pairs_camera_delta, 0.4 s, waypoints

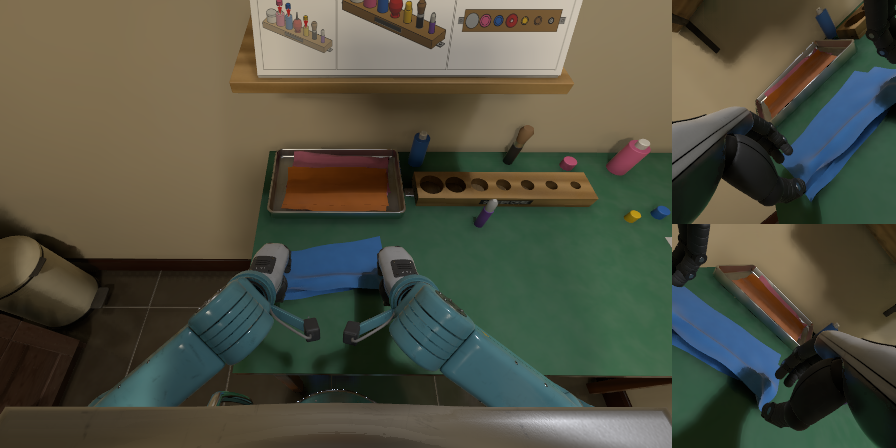R 89 108 563, 0 46 89, 1 -89 46, 34, tips 15 23 124, 21 71 125, 4 71 125. L -97 103 567, 0 46 89, -1 89 -46, 33, tips 15 -23 124, 21 -71 125, 4 -71 126. Base. Head 0 57. Camera 1361, 0 -54 -84

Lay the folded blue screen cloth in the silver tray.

R: position x=+0 y=-2 z=-1 rotation rx=-0.3 ry=+0.1 rz=+0.1 grip=+1 thumb thumb_x=+0 thumb_y=+0 thumb_z=+0 middle middle_x=+0 middle_y=+0 middle_z=+0 | L: position x=+0 y=-2 z=-1 rotation rx=-0.8 ry=+0.0 rz=+0.0 grip=+1 thumb thumb_x=+0 thumb_y=+0 thumb_z=+0 index index_x=+0 index_y=+1 index_z=+0 middle middle_x=+0 middle_y=+1 middle_z=+0 | base forward=+0 left=+0 turn_left=+0.0 | head pan=+0.1 tilt=+0.0
